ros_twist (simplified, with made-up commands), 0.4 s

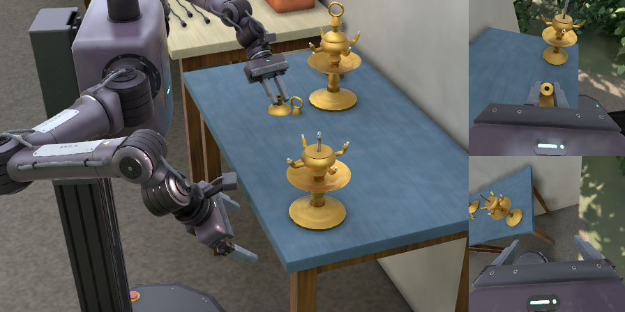R 295 -492 1064, 57 37 -73, 24 -93 -28, 110. L 411 182 976, 33 -72 -61, -91 -42 0, 24. Base. Camera 307 -1537 1910, -1 84 -54, 100 -1 -4

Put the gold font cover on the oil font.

right_twist: {linear: {x: 0.000, y: 0.000, z: 0.000}, angular: {x: 0.00, y: 0.00, z: 0.00}}
right_gripper: {position: 0.110}
left_twist: {linear: {x: 0.043, y: -0.157, z: 0.075}, angular: {x: 0.01, y: -0.01, z: -0.69}}
left_gripper: {position: 0.012}
cmd_vel: {linear: {x: 0.000, y: 0.000}, angular: {z: 0.000}}
